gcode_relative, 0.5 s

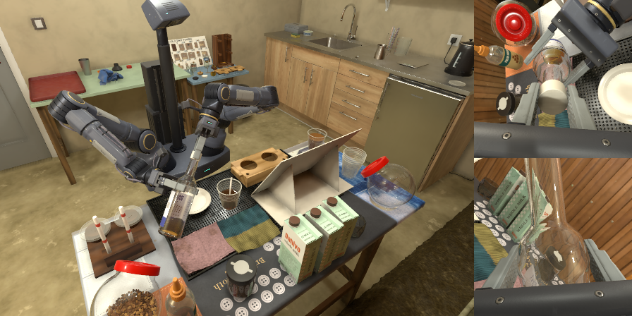R 542 -189 193, 88 48 0, 33 -61 72, 74. L 487 -128 271, 37 -61 -70, -79 19 -58, 32. Base. Camera 1172 -428 782, -68 46 -58, 56 83 0

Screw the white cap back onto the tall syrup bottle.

T1 G91 G1 X-0.5 Y0.0 Z-0.3 A0.0 B0.0 C0.0 S63.6
T2 G91 G1 X-0.3 Y0.4 Z1.1 A0.0 B0.0 C0.0 S49.6
